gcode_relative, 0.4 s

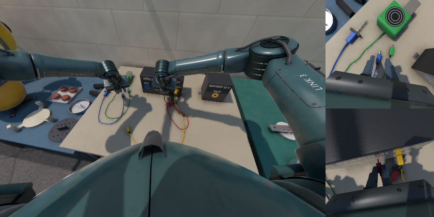R 559 -54 63, 40 -10 -91, -25 -97 -1, 13. L 598 204 49, 41 10 -91, 25 -97 1, 30. Base. Head -4 52. Camera 103 -6 488, 62 -5 -78, -7 -100 0

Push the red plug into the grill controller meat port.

T1 G91 G1 X13.4 Y-4.0 Z0.3 A-0.1 B-0.3 C0.0 S0.4
M100 (base) -0.3 0.0 0.0
